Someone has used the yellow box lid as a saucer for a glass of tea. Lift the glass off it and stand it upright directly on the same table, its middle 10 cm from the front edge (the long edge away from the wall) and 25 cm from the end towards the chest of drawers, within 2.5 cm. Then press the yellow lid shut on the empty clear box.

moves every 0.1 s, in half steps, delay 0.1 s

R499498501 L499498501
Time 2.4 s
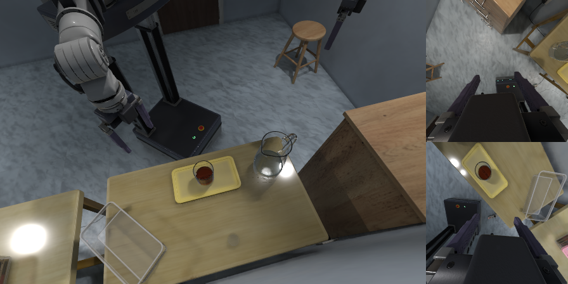C560 R440612319500600500448500415080e431549343 L596612415500600500448500415080e575549428

R503498503499498499500
R510498505497498494500
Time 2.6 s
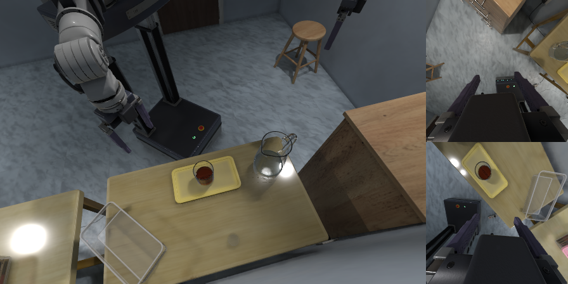C560 R440612319500600500448500415080e431549343 L596612415500600500448500415080e575549428

R521496511493494490500
R531496515492492486500
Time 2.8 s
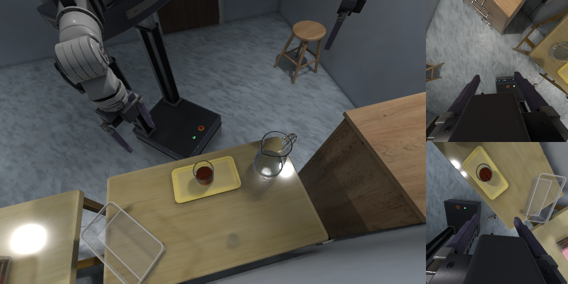C560 R441612320503600498449500414080e431549344 L596612415500600500448500415080e575549428

R542492521489488480500
R552488523487486474500
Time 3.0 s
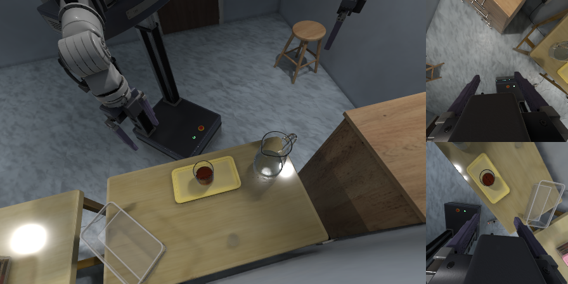C560 R445612322509599495452500412080e430549347 L596612415500600500448500415080e575549428

R550486524487486474500
R545484521489488477500
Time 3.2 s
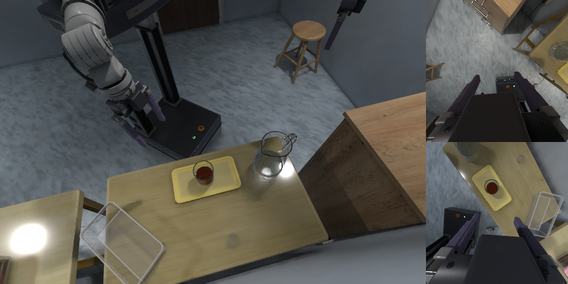C560 R451611324519598491457500410080e430549352 L596612415500600500448500415080e575549428

R533486515492490480500
R521488511495492486500
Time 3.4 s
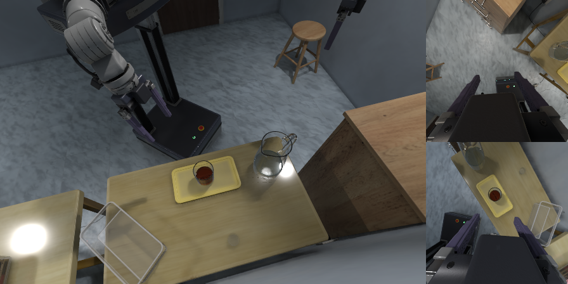C560 R456609326527596488461500408080e429549356 L596612415500600500448500415080e575549428

R511492506
hold
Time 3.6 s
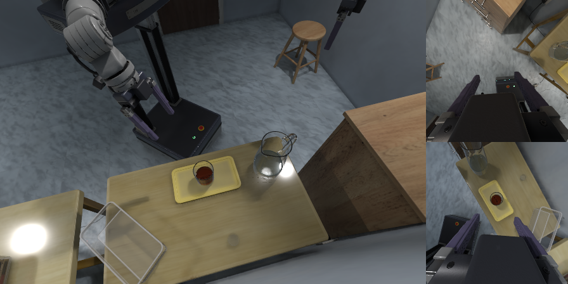C560 R457608327531594488463500407080e428549358 L596612415500600500448500415080e575549428

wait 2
R499500501 L500500500
R499506501 L500506500
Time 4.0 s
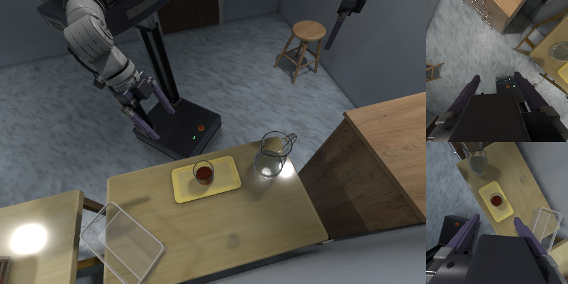C560 R458608327532594488463500407080e428549358 L596612415500600500448500415080e575549428

R500512500e500516500 L500514500e500516500
R501520501e500522500 L500522503e500522500
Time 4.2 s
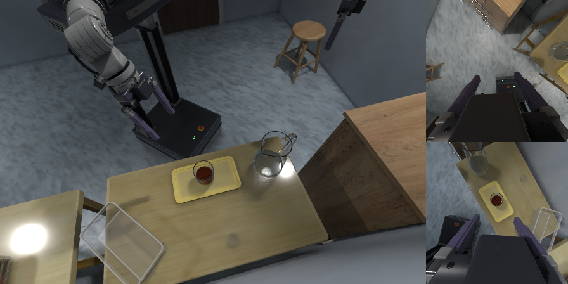C560 R458609327532594488463500407080e428550358 L596613414500600500448500415080e575550428

R500528503e499530501 L500528503e500530500
R499536501e499536501 L501536501e500536500
